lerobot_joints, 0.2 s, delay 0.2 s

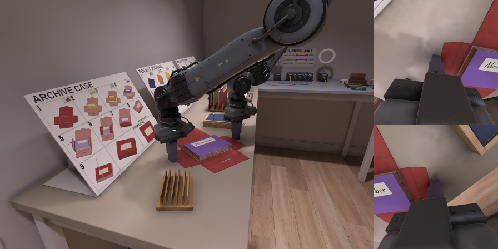R joints -31 7 -30 91 20 -60 72, 144 -118 12, 0 0 -100, -87 -50 0, 0. L joints 12 -4 -35 53 -8 -65 -19, 395 27 12, 0 0 -100, -87 -50 0, 0. Torso joints 742. Base. Camera 351 628 365, -1 -93 -37, -100 3 -4
{"right_j1.pos": -30.9, "right_j2.pos": 6.7, "right_j3.pos": -30.3, "right_j4.pos": 91.5, "right_j5.pos": 20.3, "right_j6.pos": -60.1, "right_j7.pos": 71.9, "right_grip.pos": 0, "left_j1.pos": 12.1, "left_j2.pos": -4.1, "left_j3.pos": -34.5, "left_j4.pos": 52.9, "left_j5.pos": -7.6, "left_j6.pos": -64.9, "left_j7.pos": -18.5, "left_grip.pos": 0, "t1.pos": 742.2, "forward.pos": 0.0, "left.pos": 0.0, "turn_left.pos": 0.0}

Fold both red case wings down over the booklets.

{"right_j1.pos": -30.7, "right_j2.pos": 6.9, "right_j3.pos": -30.9, "right_j4.pos": 93.7, "right_j5.pos": 21.4, "right_j6.pos": -62.2, "right_j7.pos": 71.3, "right_grip.pos": 1, "left_j1.pos": 10.3, "left_j2.pos": -3.4, "left_j3.pos": -34.7, "left_j4.pos": 57.4, "left_j5.pos": -7.9, "left_j6.pos": -67.6, "left_j7.pos": -18.1, "left_grip.pos": 1, "t1.pos": 742.3, "forward.pos": 0.1, "left.pos": 0.1, "turn_left.pos": 0.0}
